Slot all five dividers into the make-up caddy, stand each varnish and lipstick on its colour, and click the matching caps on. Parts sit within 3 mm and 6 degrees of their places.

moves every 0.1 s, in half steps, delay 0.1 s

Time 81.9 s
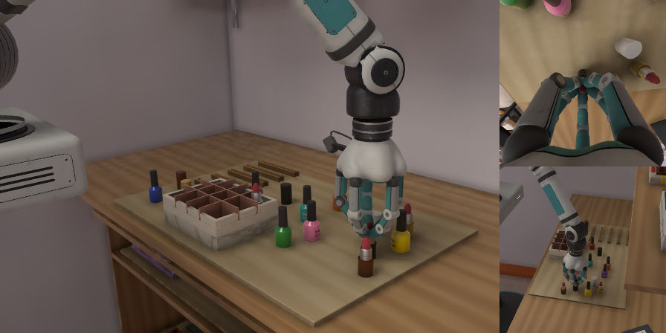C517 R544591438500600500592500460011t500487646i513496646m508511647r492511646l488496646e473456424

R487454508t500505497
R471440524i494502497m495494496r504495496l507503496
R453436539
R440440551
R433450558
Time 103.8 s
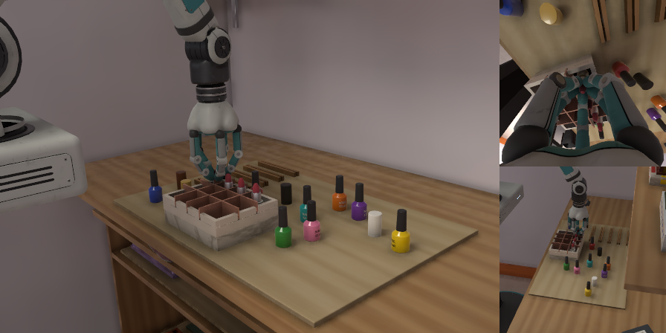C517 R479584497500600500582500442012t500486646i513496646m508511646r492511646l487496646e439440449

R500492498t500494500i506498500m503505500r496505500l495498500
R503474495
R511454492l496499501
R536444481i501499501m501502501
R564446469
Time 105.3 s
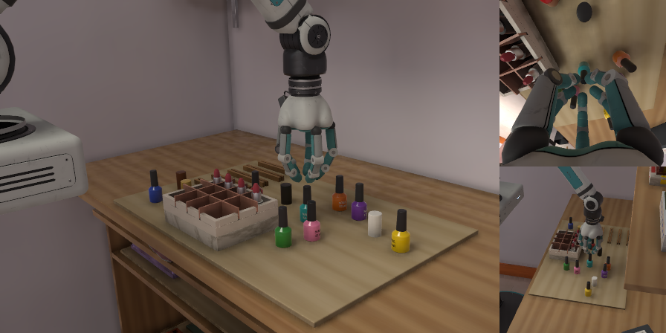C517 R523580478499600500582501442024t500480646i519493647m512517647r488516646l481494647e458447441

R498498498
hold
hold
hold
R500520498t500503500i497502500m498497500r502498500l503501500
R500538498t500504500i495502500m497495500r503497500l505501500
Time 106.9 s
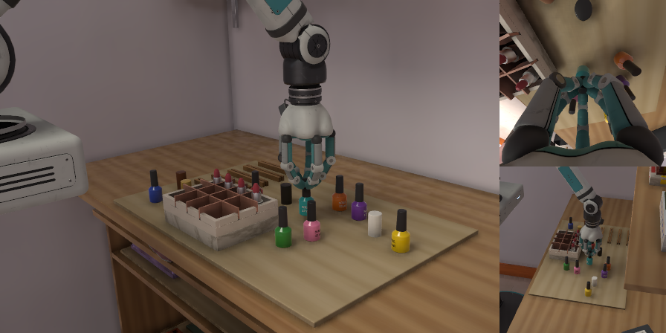C517 R522582478500600500582500442010t500487645i512496645m508510646r492511645l487496646e459448441

R436426491l514504492
R424434492
R418446491
R413456488
R410466488
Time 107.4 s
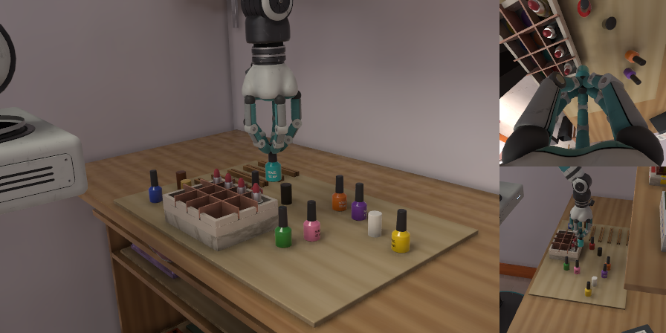C517 R505564476500600500582500442010t500487645i512496645m508510646r492511645l487496646e440434433

R410478488
R430498490
R455514494
R479514497
hold
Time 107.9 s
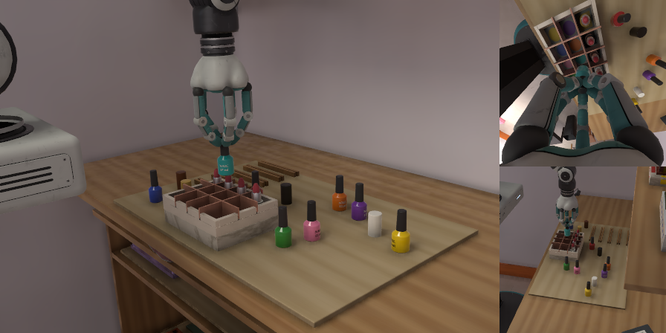C517 R484561474500600500582500442010t500487645i512496645m508510646r492511645l487496646e426429427

hold
hold
R499512496
R500530498
R500544498
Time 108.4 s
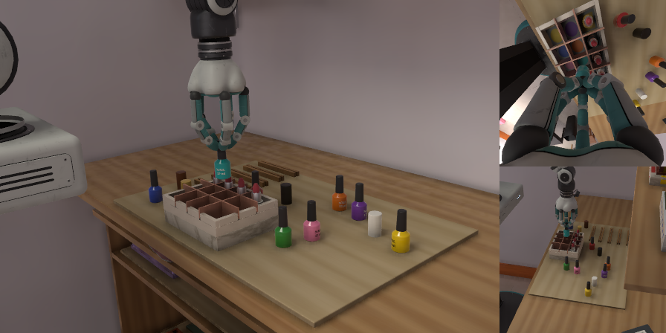C517 R484563474500600500582500442010t500487645i512496645m508510646r492511645l487496646e427429428

R500552498
R499552496
R499548496
R499536496
R500524498
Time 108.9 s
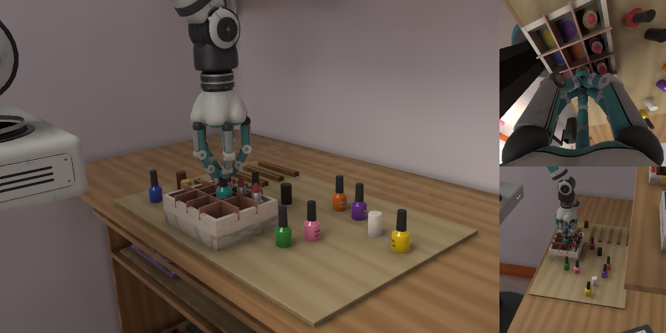C517 R484575474499600500582500442010t500487645i512496645m508510646r492511645l487496646e436433435

R498512498
hold
hold
Rt500508496i487505492r505491494l515504491
Rt500506497i490504494m493491494r504493496l511503493
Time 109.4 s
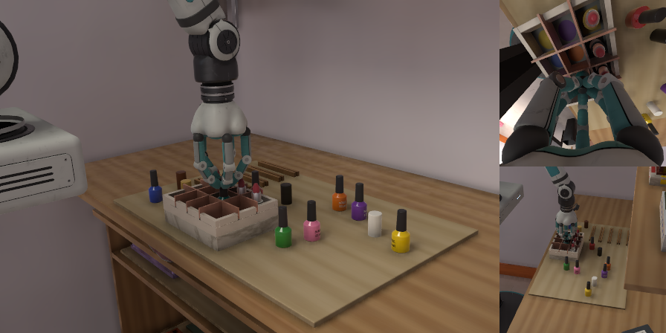C517 R484580474500600500582500442010t500487645i512496645m508510646r492511645l487496646e438434437

R501500496t500502499i497501498m498497498r501498499l504501498
Rt500499500i500499500m501500500r500501500l499500500
Ri501500500m501501500
R500500498r500501500l499500500
Rt500499500i501500500m500501500r499501500
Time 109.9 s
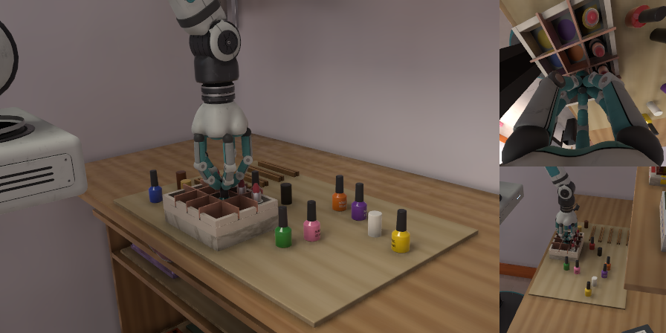C517 R484580474500600500582500442014t500485646i514495646m509512646r492512646l486495646e438434437

Rt500497500i503499500m501502500r498502500l497499500
R499498496t500496499m502503499r498503499
R499492496t500498500m501502500r499502500
R500474498t500499500i502499500m502503500r499501500l498499500
R506458499500502500500t500499501i502499500r499501501l498499500
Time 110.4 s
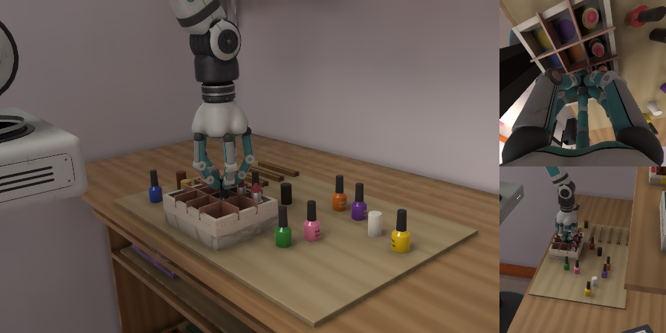C517 R484580474500600500582500442020t500482645i516495646m510514646r490515645l483495646e438434436

R538464509t500498501i502499501m501502501
R575480520500504500500m501501501
R594494525500506500500r499501501
R599498527500506500500i501500500
R599498527500504500500
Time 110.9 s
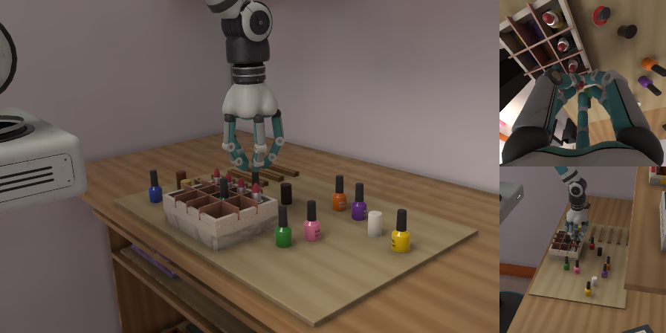C517 R498573478500600500580500440023t500480646i519494647m512516647r489515646l481494646e442436437

R596498525500504498500
R594500525502504498500
R597504527502506500500
R595512527500506500500
R588520524500504498500
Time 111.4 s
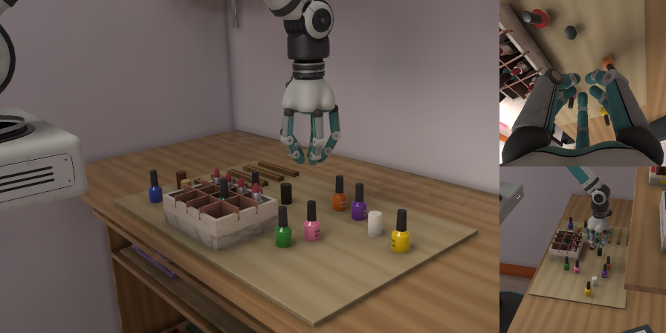C517 R528574487499600500576501435024t500480647i519494647m512516647r489516646l481494646e458448443

R567528517502504498500
R540530509
R517520504
R504504499500500498500
hold
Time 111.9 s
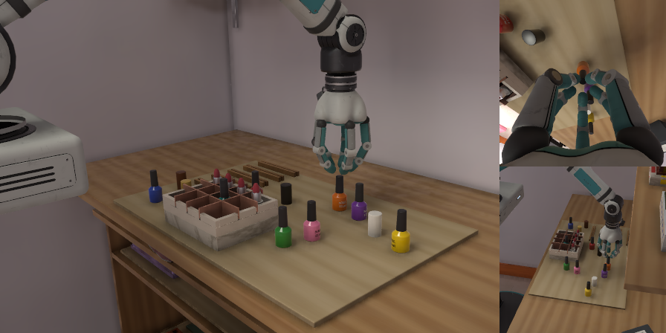C517 R541581491499600500575501434024t500480647i519494647m512516647r489516646l481494646e469460448

R498498498
hold
hold
R500518498t500503500i497501500m498497500r502497500l502501500
R500538498t500505500i495502500m497496500r503496500l504501500
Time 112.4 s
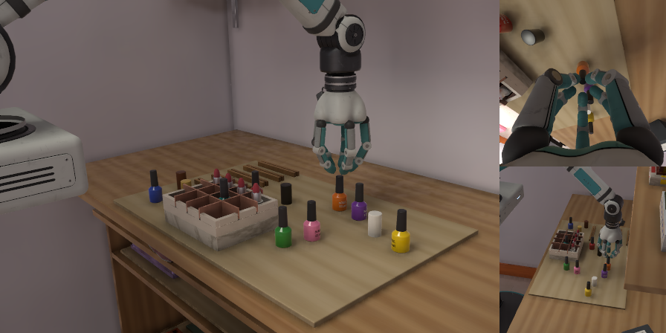C517 R541581491500600500575500434024t500480647i519494647m512516647r489516647l481494646e468460448

R500532498t500505500m497496500r503496500
R500514498t500505500i495502500m496495500r503496500l504501500
R498502498t500504500i496501500r502497500l504501500
Rt500502499i497501498m498497498r502497498l502501499
Rt500505497i493502496m495494495r505493495l506502496
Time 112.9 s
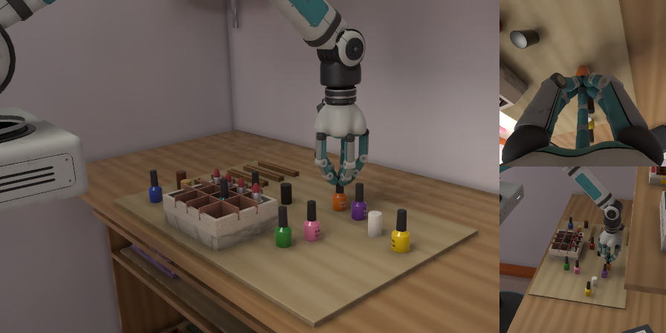C517 R541587491500600500575500434013t500486647i514496647m508511648r492512647l486495647e470464449

R495498497t500508495i489503493m493490492r508489492l510504493
R485480496i489504493l511504493
R467460495t500508495i489504493m493490493
R440448490t500509495r507489492
R417448487i489504493m492490492r508489492
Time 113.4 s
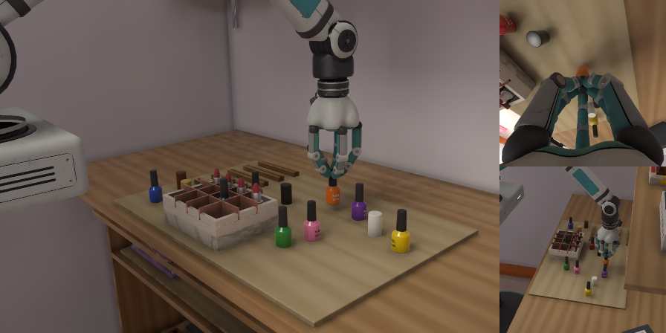C517 R538583491500600500575500434010t500487646i512496646m508510646r492511646l487496645e467459448

R405448485t500509495i488504493l511503494
R403452485l511503493
R403456485
R401458486
R401458484
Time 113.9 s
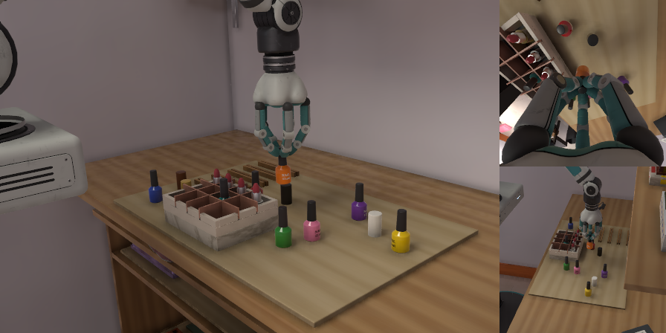C517 R510569487501600500575500434010t500487646i512496646m508510646r492511646l487496645e449441441

R399460484
R399466484
R403472485
R421488487
R446504489
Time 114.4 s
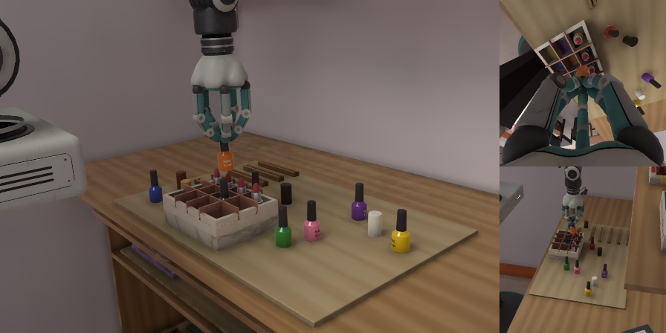C517 R482560483501600500575499434010t500487646i512496646m508510646r492511646l487496645e429430431

R473508494
hold
hold
hold
R500512498t500510494i489504493r508488492l511503494
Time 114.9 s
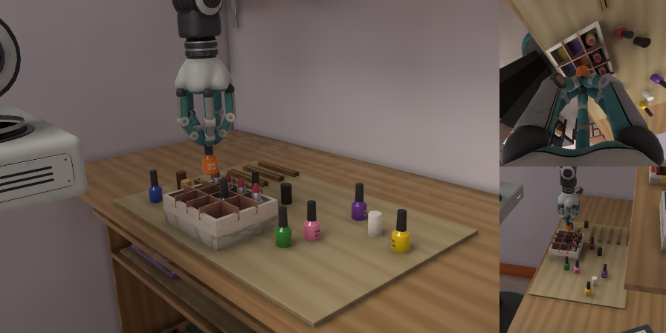C517 R477562482500600500575500434010t500487646i512496646m508510646r492511646l487496645e425429429

R498528498
R500544498
R500552498
R500552498
R499548496
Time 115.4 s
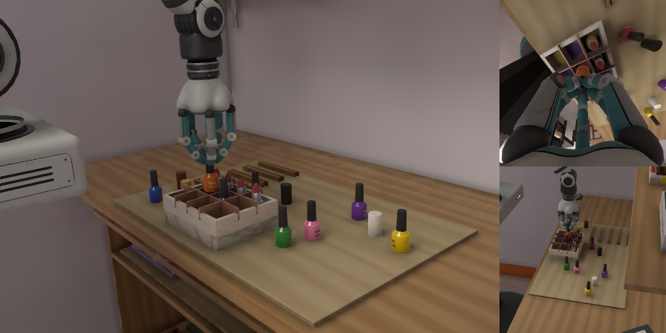C517 R477572482500600500575500434010t500487646i512496645m508510646r492511646l487496645e430431435

R499536496
R499524496
R499512496
hold
hold
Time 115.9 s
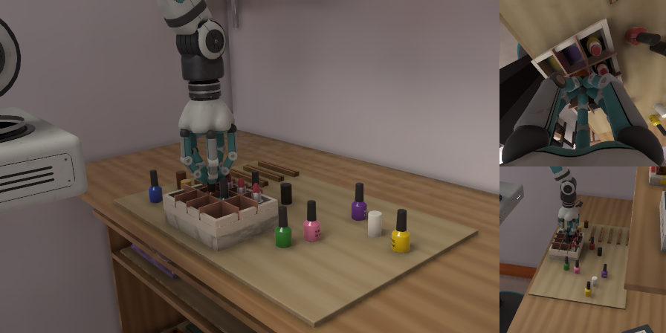C517 R477580482500600500575500434010t500487646i512496645m508510646r492511646l487496645e436435440

hold
R500500498t500505497i495502497m496495497r504494496l506502497
Rt500501500i499500500m500499500r500499500l501500500
R500500498t500499500i501500500m500501500r500501500l499500500
Rm500501500r500501500
Rt500499499i501500499m500501499r500501499l499500499
Rm501501499r499501499
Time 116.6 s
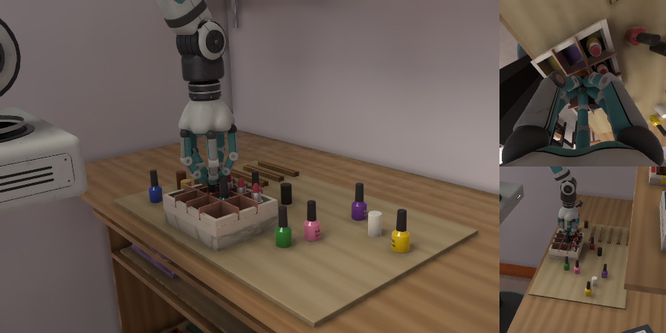C517 R477580482500600500575500434014t500485646i514496646m509512646r491512646l485495645e436435440

Rt500496500i504499500m502503500r497503500l496498500
R499492496m502503500r497503500
R499472496
R507456493i502499501l499500501
R541464476t500499501m501502501r499501501l499500501
R577482457i501499501
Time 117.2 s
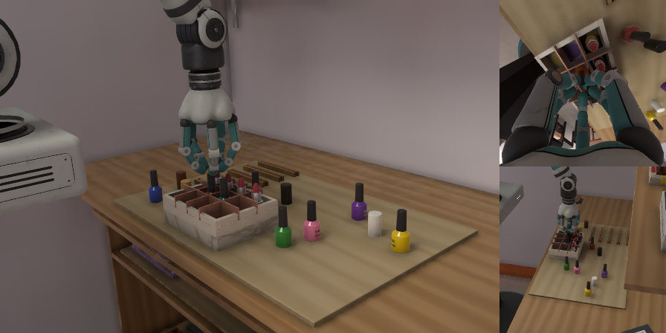C517 R478575482500600500575500434022t500481646i518495646m511515646r489515646l482494645e433433437

R593494446t500499500
R595498446i501500500
R593500446
R594502448
R592510449
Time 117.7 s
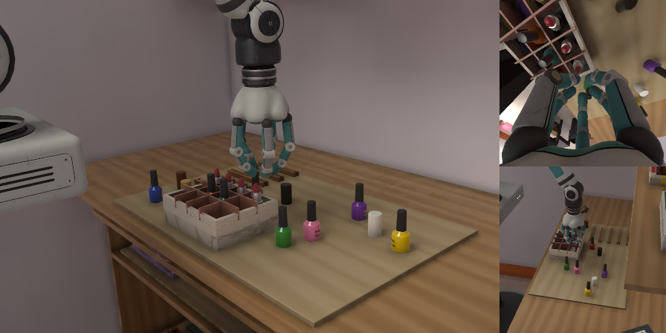C517 R505573468499600500575501434024t500480646i519494646m511516647r488516647l481494646e443436433

R586518450
R565528461
R541534476
R519522489
R504506497
